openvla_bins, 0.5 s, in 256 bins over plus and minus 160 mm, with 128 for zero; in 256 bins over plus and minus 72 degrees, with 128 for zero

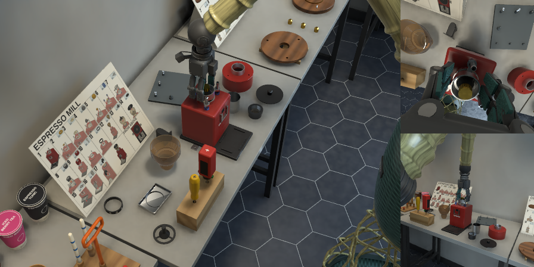R 5 -149 1774, 0 65 76, 45 -68 58, 66. Base. Camera 1452, 0 -66 -75

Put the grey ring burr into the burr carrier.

128 122 121 128 128 128 149 128 128 128
